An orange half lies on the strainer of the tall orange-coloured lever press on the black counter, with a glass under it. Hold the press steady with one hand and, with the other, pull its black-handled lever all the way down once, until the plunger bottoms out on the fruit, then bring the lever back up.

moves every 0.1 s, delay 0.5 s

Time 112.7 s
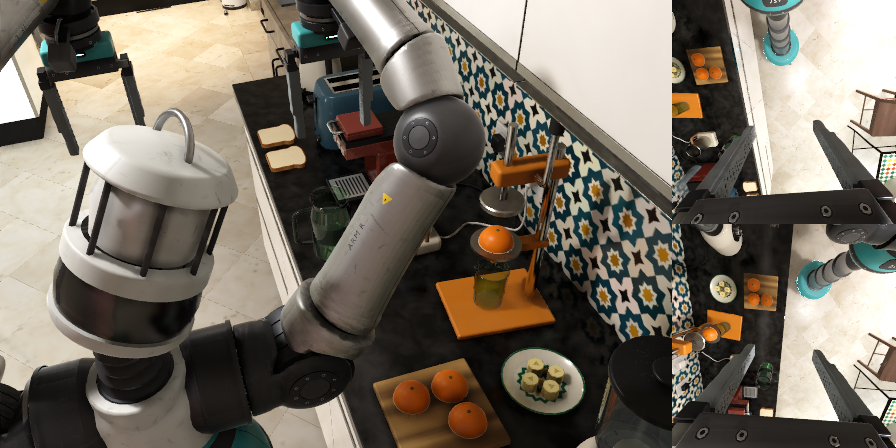C540 R492609433501600500404501471080e521584382 L417609430500600501404501472080e395578372

hold
R500501500 L500501500
R500505500e500505500 L500505500e500505500
R500509500e500510500 L500509500e500510500
R500514500e499514500 L500514500e501515501
R500517500e499518500 L500518500e501518500
R500522500e501521500 L500522500e500521500
R500525500e503523500 L500525500e498521499
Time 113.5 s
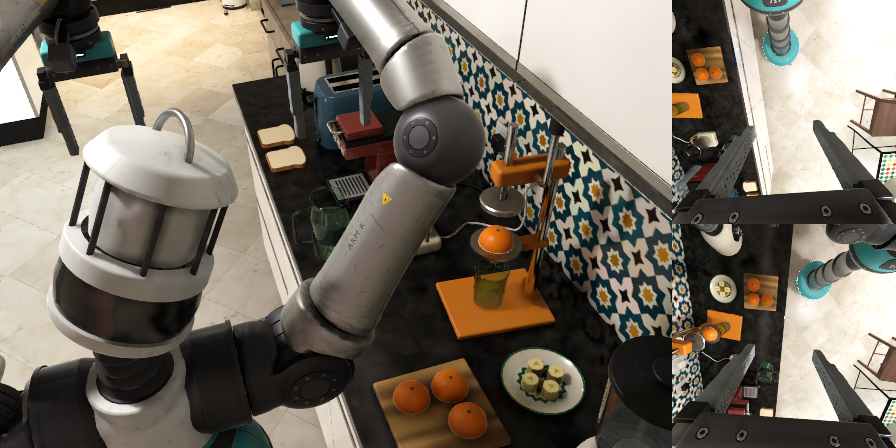C540 R492610433501600500404501471080e521584382 L417610430500600501404501472080e395579372

R500526500e503523499 L500526500e497520499
R500523500e501521499 L500523500e499520499
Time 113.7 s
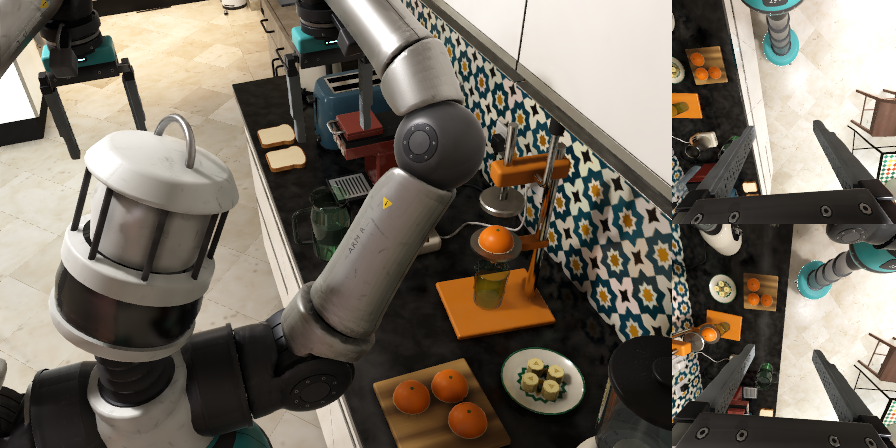C540 R492612433501600500404501471080e521587382 L417612430500600501404501472080e395582372

R500520500e500520500 L500520500e500521500
R500520500e500521500 L500520500e500521500
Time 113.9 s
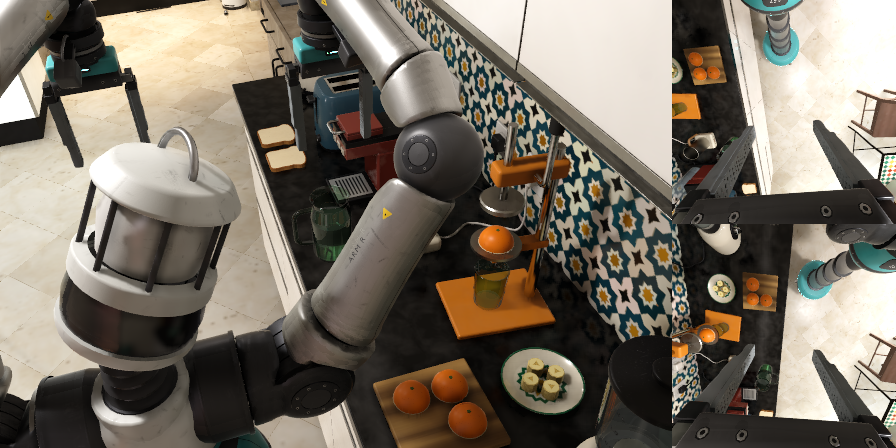C540 R492616433501600500404501471080e521592382 L417616430500600501404501472080e395586372

R500521500e500521500 L500521500e500521500
R500522500e500521500 L500522500e500521500
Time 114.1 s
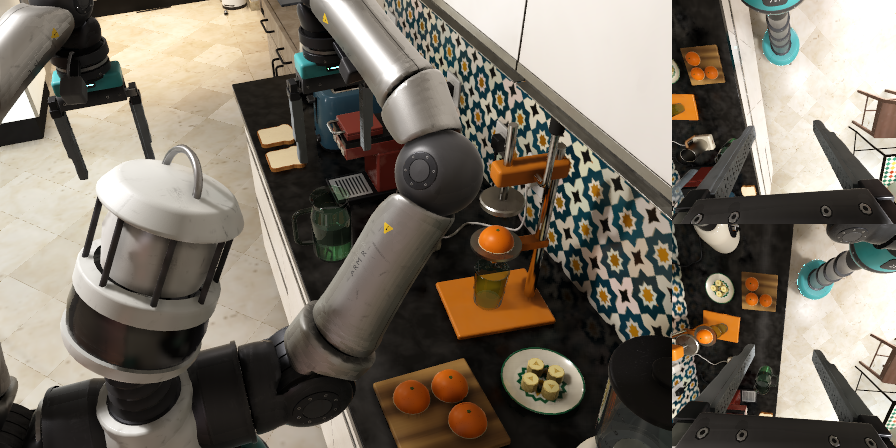C540 R492622433501600500404501471080e521597382 L417622430500600501404501472080e394590372

R500520500e500521500 L500520500e500521500
R500521500e500521500 L500521500e500521500
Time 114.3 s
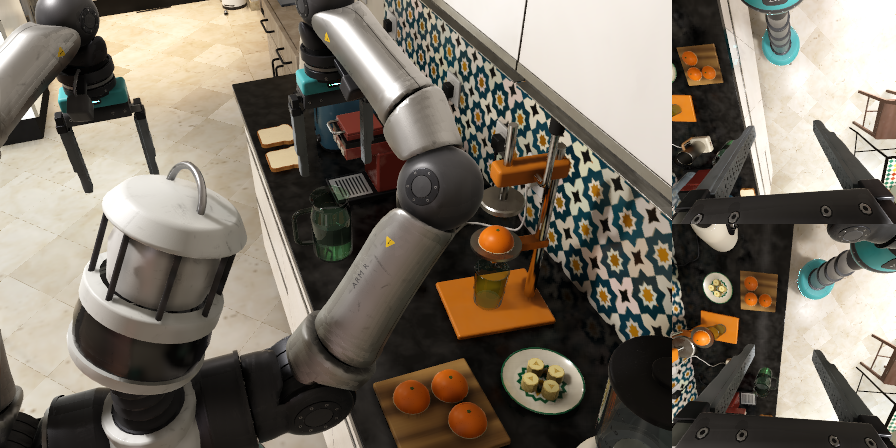C540 R493627433501600500404501471080e521601382 L417627430500600501404501472080e394595372

R500521500e500521500 L500520500e500521500
R500521500e500521500 L500521500e500521500
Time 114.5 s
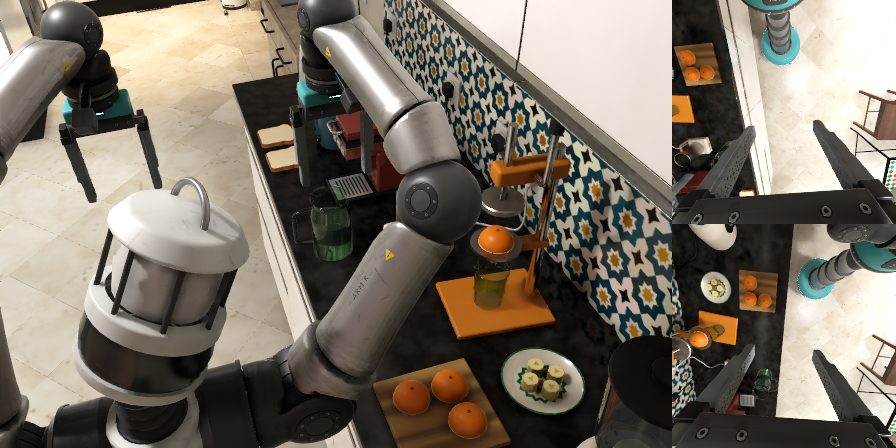C540 R493632433501600500404501471080e522606382 L417631430500600501404501472080e394599372

R500520500e500521500 L500520500e500521500
R500521500e500521500 L500522500e500521500
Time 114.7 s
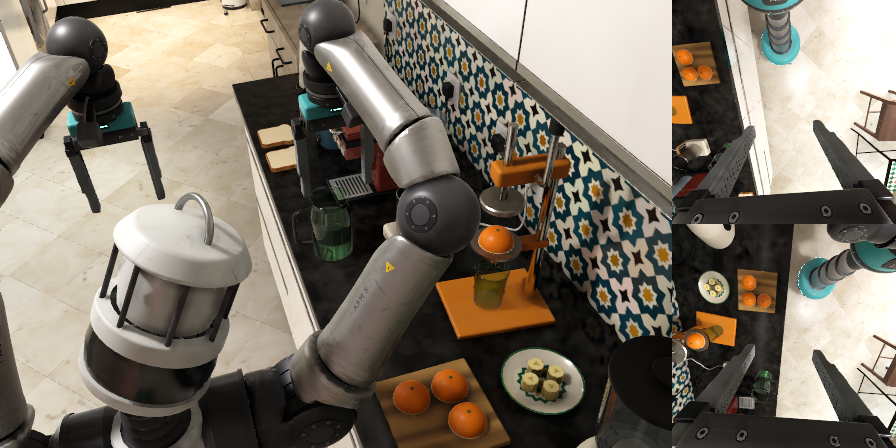C540 R493636433501600500404501471080e522610382 L417636430500600501404501472080e394604372

R500520500e499521500 L500520500e500521500
R500520500e500521500 L500520500e500521500
